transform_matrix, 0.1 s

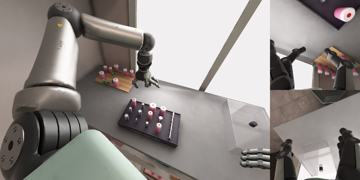R 453 -253 149, 0 0 -100, 0 100 0, 126, tips 0 -75 145, 23 74 147, 0 74 147, -23 74 147. L 546 354 125, 16 13 -98, -71 71 -2, 50, tips 0 35 144, 23 -102 129, 0 -33 146, -23 -102 129. Base. Head 40 44. Camera 117 53 588, 55 47 -69, 65 -76 0
right matrix: -1.000 0.001 -0.002 0.453 0.001 1.000 0.000 -0.253 0.002 0.000 -1.000 0.149; gripper: 0.126; thumb: 0.000 -0.075 0.145; index: 0.023 0.074 0.147; middle: 0.000 0.074 0.147; ring: -0.023 0.074 0.147
left matrix: -0.689 -0.707 0.158 0.546 -0.695 0.707 0.128 0.354 -0.203 -0.022 -0.979 0.125; gripper: 0.050; thumb: 0.000 0.035 0.144; index: 0.023 -0.102 0.129; middle: 0.000 -0.033 0.146; ring: -0.023 -0.102 0.129
base: 0.000 0.000 0.000
head: 0.703 0.761

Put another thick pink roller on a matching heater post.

right matrix: -1.000 0.001 -0.001 0.453 0.001 1.000 0.000 -0.253 0.001 0.000 -1.000 0.149
left matrix: -0.688 -0.707 0.163 0.554 -0.695 0.707 0.134 0.407 -0.210 -0.021 -0.977 0.122; gripper: 0.051; middle: 0.000 -0.034 0.146; ring: -0.023 -0.103 0.130
